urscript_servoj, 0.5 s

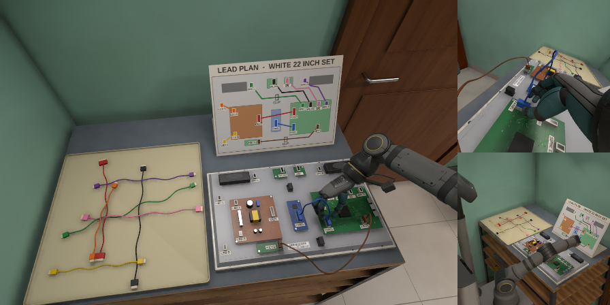R joints 26 54 42 71 12 83 -75, 469 109 910, -47 7 -88, 4 100 6, 20, tips 13 23 104, 18 56 106, 4 55 105. Torso joints 503. Base. Camera 208 414 1601, 58 -7 -81, -12 -99 0
servoj([0.4526, 0.9498, 0.7304, 1.2361, 0.2043, 1.4512, -1.3090])
rq_move(193)
set_thumb([0.013, 0.023, 0.104])
set_index([0.018, 0.056, 0.106])
set_middle([0.004, 0.055, 0.105])
set_torso([0.503])
set_base([0.000, 0.000, 0.0000])

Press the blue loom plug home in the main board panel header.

servoj([0.4806, 0.9309, 0.7365, 1.3138, 0.2114, 1.4029, -1.3367])
rq_move(194)
set_thumb([0.013, 0.024, 0.104])
set_index([0.018, 0.055, 0.105])
set_base([0.000, 0.000, 0.0001])
